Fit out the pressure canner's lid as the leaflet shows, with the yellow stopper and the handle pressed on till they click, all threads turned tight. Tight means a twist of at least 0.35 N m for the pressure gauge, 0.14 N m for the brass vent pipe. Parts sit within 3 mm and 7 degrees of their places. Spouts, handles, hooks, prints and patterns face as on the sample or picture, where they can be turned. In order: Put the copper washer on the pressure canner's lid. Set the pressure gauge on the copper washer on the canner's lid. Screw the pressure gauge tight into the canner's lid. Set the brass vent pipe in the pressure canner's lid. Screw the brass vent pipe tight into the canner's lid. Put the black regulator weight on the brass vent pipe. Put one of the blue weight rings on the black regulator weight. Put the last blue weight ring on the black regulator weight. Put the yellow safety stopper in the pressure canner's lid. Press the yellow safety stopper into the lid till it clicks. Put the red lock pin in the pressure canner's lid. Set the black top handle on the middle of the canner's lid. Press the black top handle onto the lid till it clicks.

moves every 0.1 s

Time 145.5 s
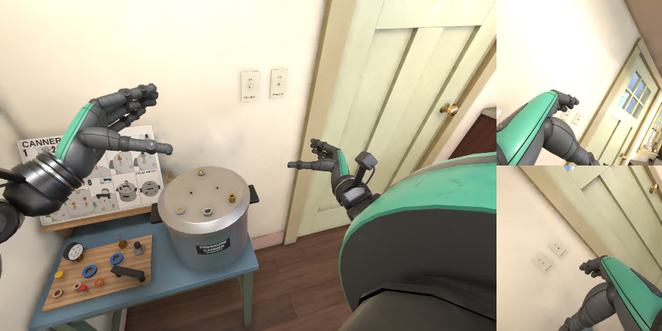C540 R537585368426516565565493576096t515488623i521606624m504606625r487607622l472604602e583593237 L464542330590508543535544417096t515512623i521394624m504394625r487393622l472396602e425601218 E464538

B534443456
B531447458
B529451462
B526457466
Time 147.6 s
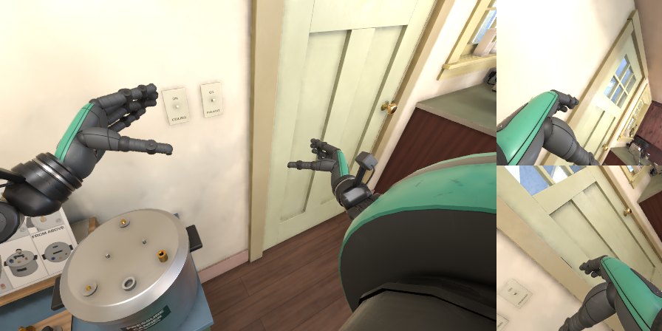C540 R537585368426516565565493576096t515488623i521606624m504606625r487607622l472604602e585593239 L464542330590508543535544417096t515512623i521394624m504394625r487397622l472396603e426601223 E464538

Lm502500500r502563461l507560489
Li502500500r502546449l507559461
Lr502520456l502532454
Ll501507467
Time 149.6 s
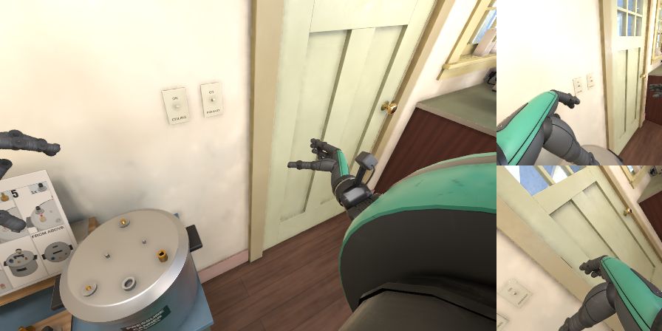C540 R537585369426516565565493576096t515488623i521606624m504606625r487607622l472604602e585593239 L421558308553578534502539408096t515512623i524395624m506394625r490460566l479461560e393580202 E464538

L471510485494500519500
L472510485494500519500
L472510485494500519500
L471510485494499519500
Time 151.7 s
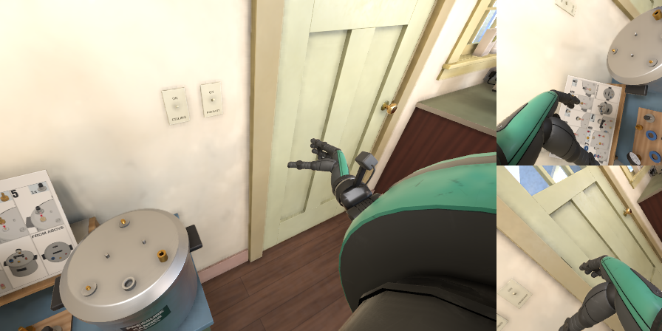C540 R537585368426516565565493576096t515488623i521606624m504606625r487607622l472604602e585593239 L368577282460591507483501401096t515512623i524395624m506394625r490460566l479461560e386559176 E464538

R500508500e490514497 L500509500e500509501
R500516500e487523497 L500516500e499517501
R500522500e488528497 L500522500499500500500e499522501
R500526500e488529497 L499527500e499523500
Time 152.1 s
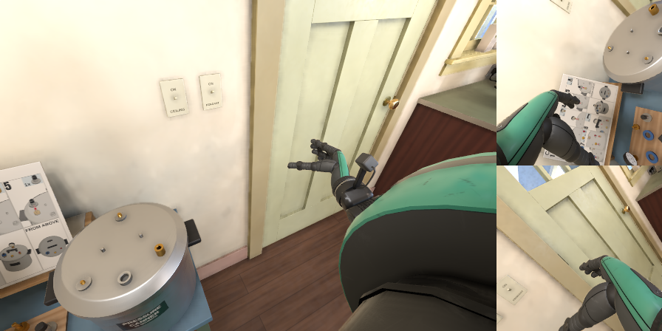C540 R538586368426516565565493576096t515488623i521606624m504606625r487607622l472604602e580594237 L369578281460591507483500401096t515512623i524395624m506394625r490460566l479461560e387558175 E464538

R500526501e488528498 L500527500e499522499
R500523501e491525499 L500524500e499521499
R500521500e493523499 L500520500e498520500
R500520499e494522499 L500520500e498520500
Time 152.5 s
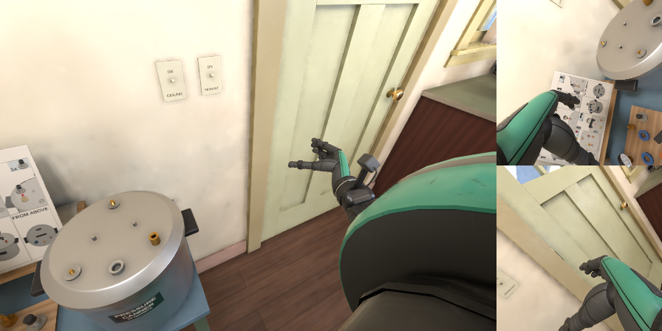C541 R539587366426516565565493576096t515488623i521606624m504606625r487607622l472604602e578595234 L370579279460591507483500401096t515512623i524395624m506394625r490460566l479461560e388557173 E464538

R500521500e494523499 L500521500e498520500
R500522500499500500500e494523499 L500523500e498520499
R499522500e494522499 L500522500e498520500
R500521500e494521499 L500521500e498519500
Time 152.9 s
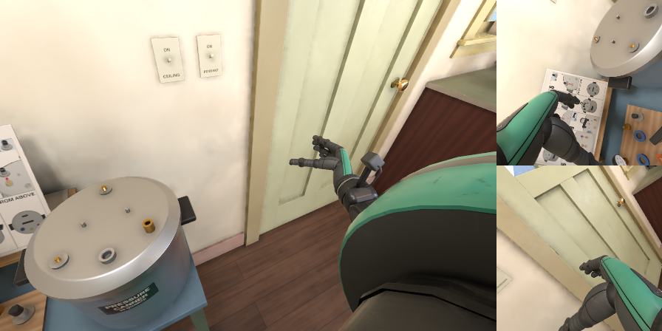C543 R541586363426517565565494576096t515488623i521606624m504606625r487607622l472604602e577594231 L372578277460591507483500401096t515512623i524395624m506394625r490460566l479461560e389556170 E464538

R500519500e495520499 L500519500e498517500
R500520500e495520499 L500520500e498517499
R500520500e494521499 L500519500e497516499
R500518500501500500500e493522499 L500518500e497516499
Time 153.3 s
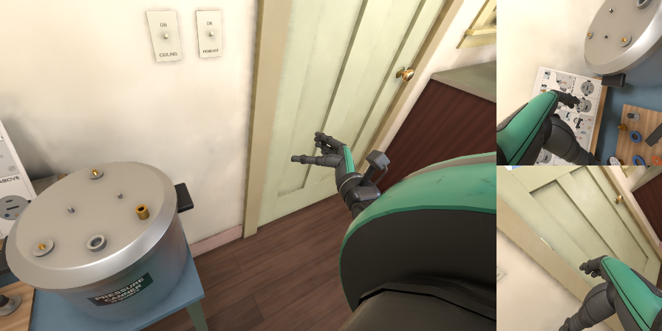C544 R543585361426517565565494576096t515488623i521606624m504606625r487607622l472604602e577593228 L374577274460591507483500401096t515512623i524395624m506394625r490460566l479461560e389553167 E464538

R500513500e493522500 L500513500e497515500
R500506500e493515500 L501506500e498509499
Re495506500 L501501499e499502499
L500498499
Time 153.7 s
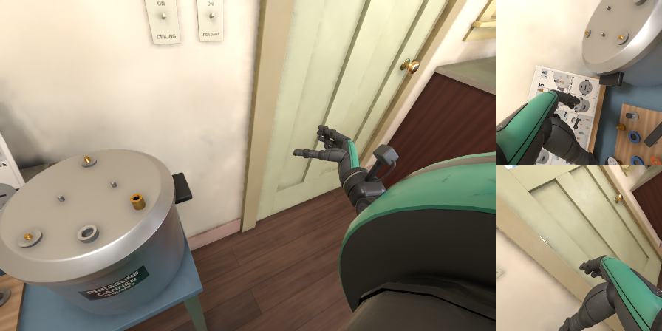C545 R545581359426516565565493575096t515488623i521606624m504606625r487607622l472604602e575594226 L375573272460591507483500401096t515512623i524395624m506394625r490460566l479461560e390552165 E464538

R501501499
hold
hold
E507500
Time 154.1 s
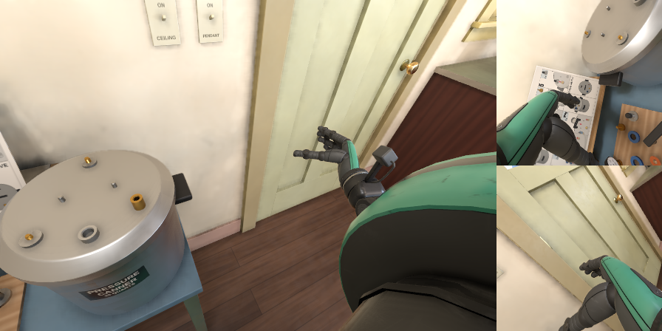C545 R545582359426516566565493575096t515488623i521606624m504606625r487607622l472604602e575594226 L375574273460591507483500402096t515512623i524395624m506394625r490460566l479461560e390552166 E464538

E527500
E557500
E590500
E620499
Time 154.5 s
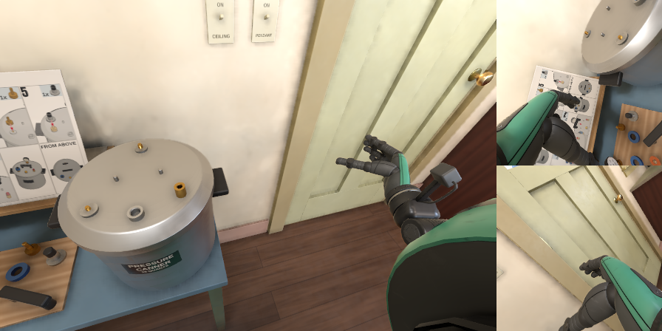C546 R575582344444516581582493557096t515488623i521606624m504606625r487607622l472604602e572593208 L390573301463591516460500409096t515512623i524395624m506394625r490460566l479461560e378552194 E478538

E643499
E655499
E656499
E645499
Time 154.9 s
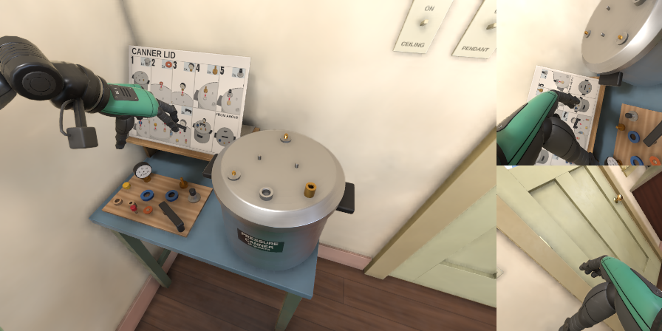C546 R628582276503516599600493498096t515488623i521606624m504606625r487607622l472604602e546593168 L454573352480591535413500450096t515512623i524395624m506394625r490460566l479461560e381551272 E514538

E624499
E594500
E558500
hold
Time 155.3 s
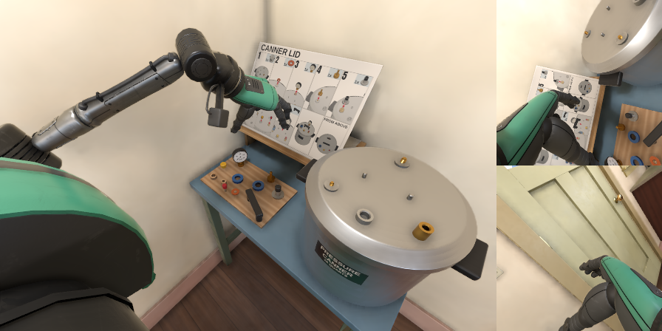C544 R637582224540516590592493460096t515488623i521606624m504606625r487607622l472604602e519594155 L504574359495591540401500487096t515512623i524395624m506394625r490460566l479461560e406552314 E536538

hold
hold
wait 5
L499500500 B500500499
L498500500 B500500498
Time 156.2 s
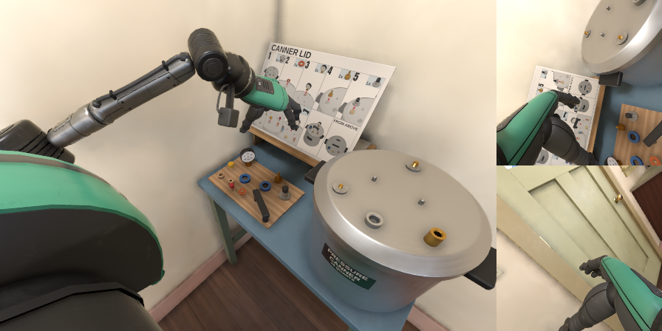C544 R637582221542516589591493458096t515488623i521606624m504606625r487607622l472604602e518594155 L506574359495591540401500489096t515512623i524395624m506394625r490460566l479461560e408552316 E538538

L497500500500499500500 B501500497
L496500499 B501500497
L496500499 B501500496
L496500500500499500500 B501500496
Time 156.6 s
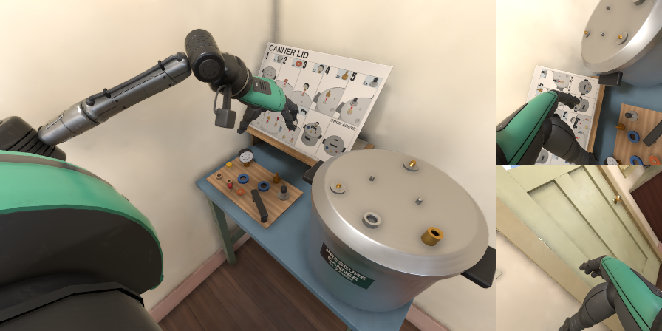C544 R637582221542516589591493458096t515488623i521606624m504606625r487607622l472604602e518594154 L505574359495591540401500488096t515512623i524395624m506394625r490460566l479461560e406549314 E538538

L495500500 B501500495
L494500500500499500500 B501500494
L493500499500499500500 B501500493
L493500499500499500500 B501500493
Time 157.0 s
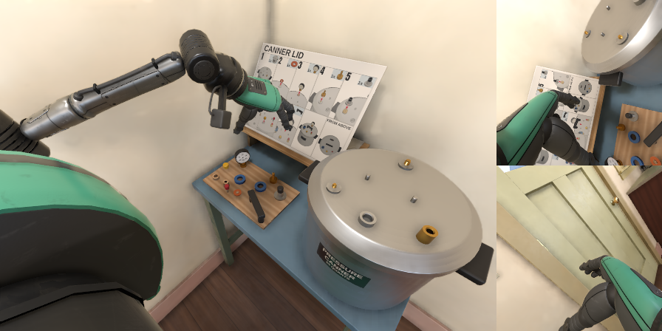C544 R637582221542516589591493458096t515488623i521606624m504606625r487607622l472604602e518594155 L502574359494591540401500487096t515512623i524395624m506394625r490460566l479461560e403544313 E538538

L493500499500498500500 B501500493
L492500499 B501500493
L491500500500498500500 B501500493
L491500500 B501500492
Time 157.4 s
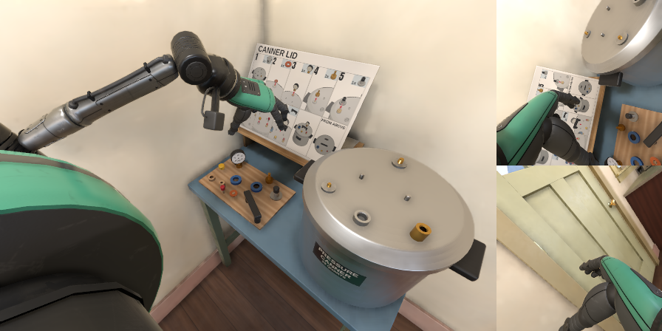C544 R637582221542516589591493458096t515488623i521606624m504606625r487607622l472604602e518594155 L499574359494591540401500484096t515512623i524395624m506394625r490460566l479461560e402550311 E538538

L491499499500498500500 B502500492
L491500499 B502500492
L491500499500498500500 B501500492
L491500499 B501500492
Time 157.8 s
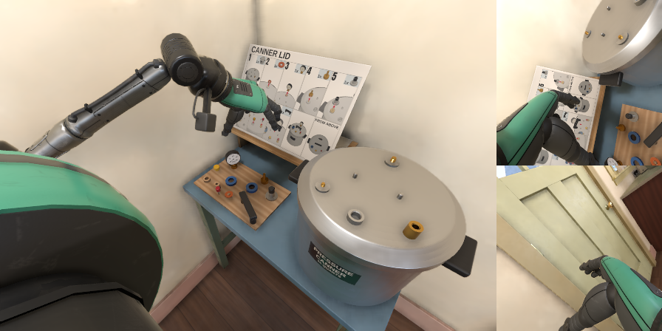C544 R637582221542516589591493458096t515488623i521606624m504606625r487607622l472604602e518594154 L495574359493592540402501482096t515512623i524395624m506394625r490460566l479461560e401557308 E538538

L491499498500498501500 B501500492
L492500499 B502500492
L493500500500499500500 B501500492
L493500500500499500500 B501500493
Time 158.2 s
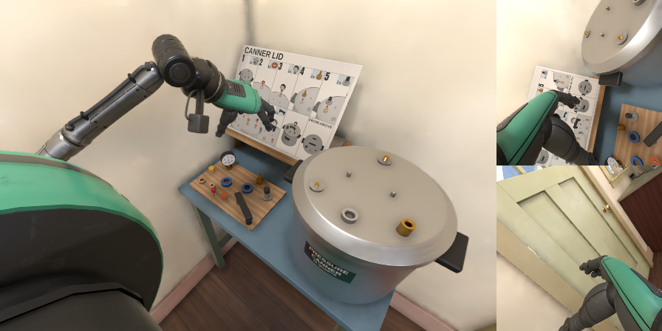C544 R637582221542516589591493458096t515488623i521606624m504606625r487607622l472604602e518594155 L492574358492591540402500480096t515512623i524395624m506394625r490460566l479461560e401561305 E538538

L493500499500498500500 B501500494
L493500498 B501500494
L494500499500499500500 B501500494
L495500499 B501500495
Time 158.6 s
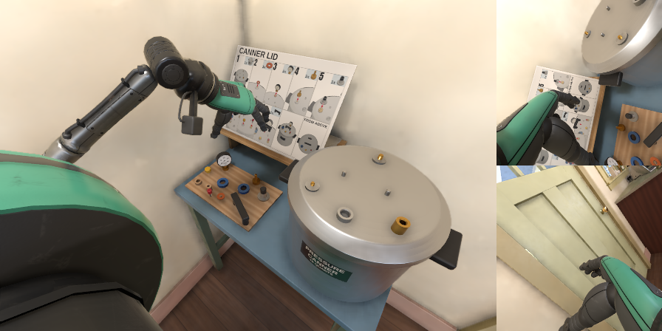C544 R637582221542516589591493458096t515488623i521606624m504606625r487607622l472604602e518594155 L489574358492591540402500478096t515512623i524395624m506394625r490460566l479461560e401564303 E538538

L496499499500499500500 B501500496
L496500499 B501500496
L497500500500499500500
L498500500 B500500498
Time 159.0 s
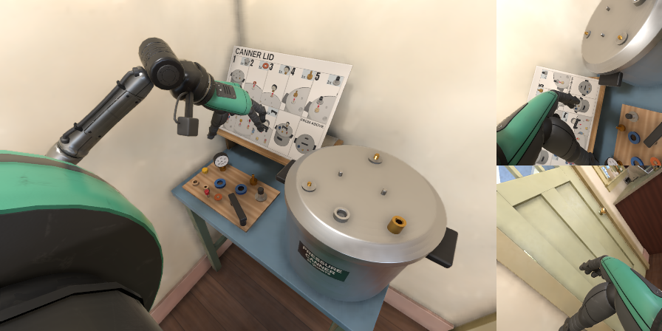C544 R637582221542516589591493458096t515488623i521606624m504606625r487607622l472604602e518594155 L487574358491591539403500477096t515512623i524395624m506394625r490460566l479461560e401566302 E538538

L498500500
hold
hold
hold
L499501501i500502501
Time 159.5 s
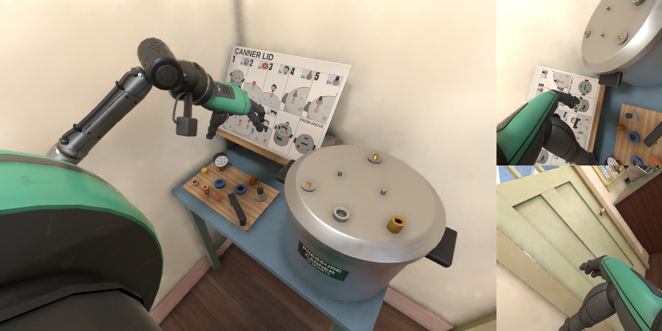C544 R637582221542516589591493458096t515488623i521606624m504606625r487607622l472604602e518594155 L487574358491591539403500477096t515512623i524395624m506394625r490460566l479461560e401566302 E538538

L495509503499499500500t500494501i500509501m500506500
L489519505498498499500t500489501i500514501m500512500
L483528509496495498500t500489501i500512500m500512500
L478533512493491498500t500488500i500510499m500512500
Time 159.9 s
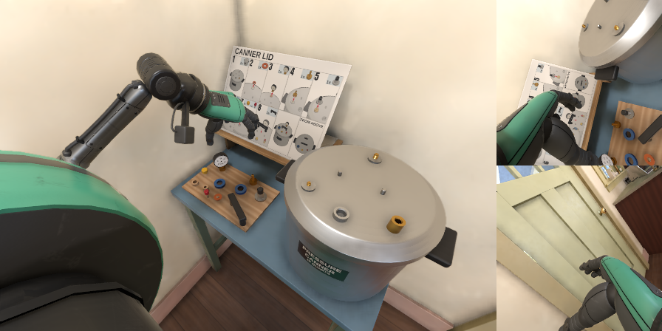C544 R637582221542516589591493458096t515488623i521606624m504606625r487607622l472604602e518594155 L483581360491593536404501473081t515503624i524408626m506404625r490460566l479461560e401572297 E538538

L477537513490489497500t500487500i500511500m500512500
L476539513489488496500t500487500i500512500m500512500
L477540513489487495500t500487500i500511500m500512500
L479539512489487495500t500490500i500505500m500507500
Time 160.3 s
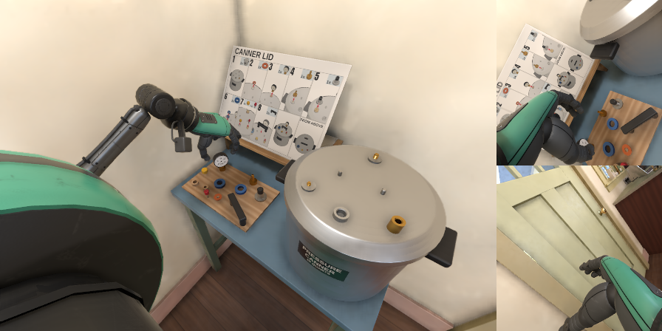C544 R637582221542516589591493458096t515488623i521606624m504606625r487607622l472604602e518594155 L473597365491598520410501457053t515488624i524421625m506418625r490460566l479461560e401578289 E538538

L482540510490487495500t500497500i500504500m500505500
L484540509491488495500t500498500m500504500
L487538507492490495500t500498500m500502500
L491534506494491496500t501488498i499506499m500506498r500500498l500499498
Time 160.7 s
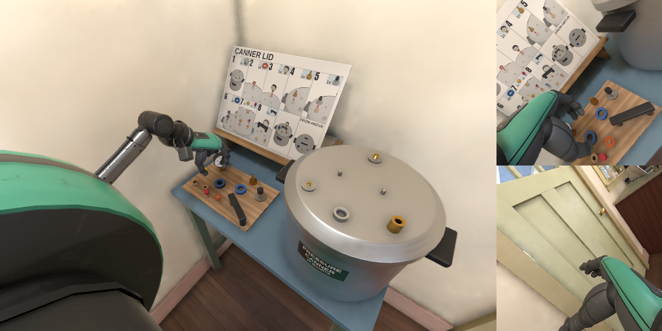C544 R637582221542516589591493458096t515488623i521606624m504606625r487607622l472604602e518594155 L466614368497600505418500442043t515483624i524425625m506424625r490460566l479461560e403583285 E538538

L495530504496493497500t500499500i500501500m500501500r499500500l501500500
L497525502497496498500t500501500i500499500r500500501
L499521500r500500501l500500501
L499516500
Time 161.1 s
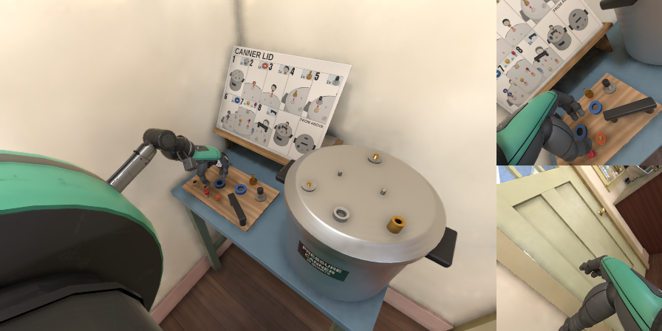C544 R637582221542516589591493458096t515488623i521606624m504606625r487607622l472604602e518594155 L465625369500600500422500437040t515481624i524425625m506425625r490460566l479461560e405586283 E538538

L500509500
hold
hold
hold
hold
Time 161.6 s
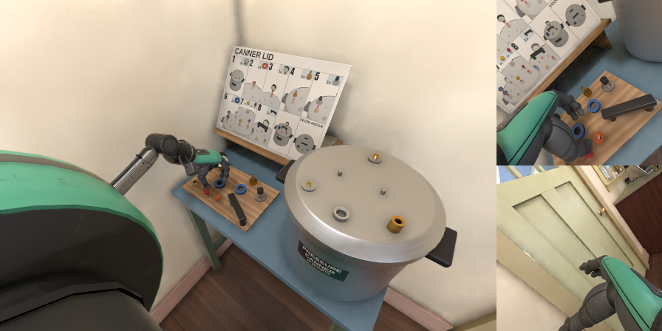C544 R637582221542516589591493458096t515488623i521606624m504606625r487607622l472604602e518594155 L465628369500600500422500437041t515482624i524425625m506425625r490460566l478461560e405587282 E538538

L499507500
L498515500500499500500
L497523500
L496525500
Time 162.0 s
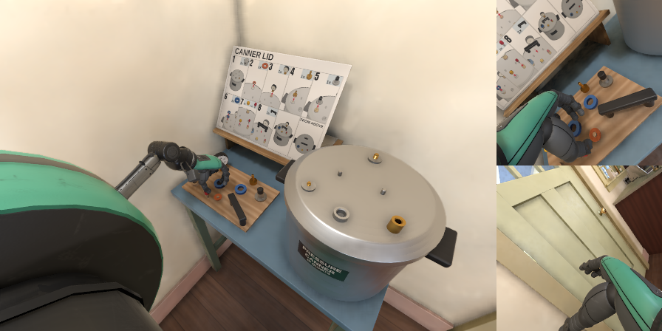C544 R637582221542516589591493458096t515488623i521606624m504606625r487607622l472604602e518594155 L464635369500600500423499436041t515482624i524425625m506425625r490460566l478461560e406588281 E538538

L497526500
L498524500
L499521500
L499517500
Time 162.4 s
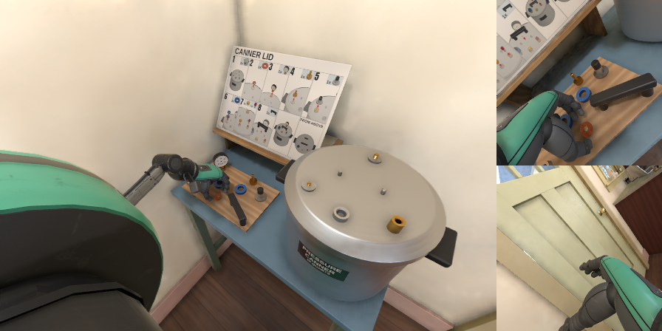C544 R637582221542516589591493458096t515488623i521606624m504606625r487607622l472604602e518594155 L463645369500600500423499436041t515482624i524425625m506425625r490460566l478461560e408590280 E538538

L500512500
L500508500
L500504500
hold
